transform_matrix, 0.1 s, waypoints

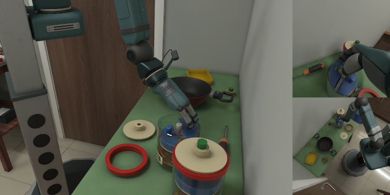R 266 -552 149, 46 -14 -87, -26 -97 2, 12, tips 15 34 124, 24 60 125, 6 61 125. Base. Camera -137 -974 531, 46 75 -48, 85 -52 0
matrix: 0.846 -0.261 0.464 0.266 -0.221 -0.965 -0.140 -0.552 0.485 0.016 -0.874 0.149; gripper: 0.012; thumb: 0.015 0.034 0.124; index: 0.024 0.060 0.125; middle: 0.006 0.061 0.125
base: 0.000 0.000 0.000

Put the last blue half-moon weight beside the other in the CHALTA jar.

matrix: 0.848 -0.258 0.464 0.267 -0.215 -0.966 -0.143 -0.552 0.485 0.022 -0.874 0.128; gripper: 0.000; thumb: 0.018 0.049 0.119; index: 0.022 0.051 0.122; middle: 0.005 0.055 0.122
base: 0.000 0.000 0.001
